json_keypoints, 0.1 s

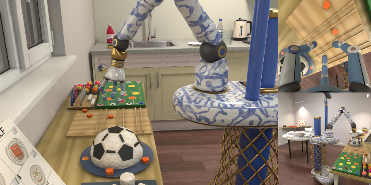R 501 -21 129, 20 2 -98, -88 -43 -19, 48, tips 0 -32 147, 28 16 147, -27 16 147. Base. Camera 405 1156 536, -2 -95 -31, -100 3 -2
{"arm": {"points": [476.7, -23.4, 246.2, 530.7, -6.5, 135.1, 470.9, -35.3, 122.3], "thumb": [0.0, -31.7, 146.6], "index": [27.5, 16.2, 146.8], "middle": [-27.4, 15.9, 146.8]}, "base": [0.0, 0.0, 0.000]}

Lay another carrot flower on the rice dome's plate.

{"arm": {"points": [488.1, -56.7, 213.0, 548.0, -48.3, 104.0, 483.9, -61.3, 88.5], "thumb": [0.0, -30.9, 146.8], "index": [26.8, 15.6, 146.8], "middle": [-26.7, 15.4, 146.8]}}
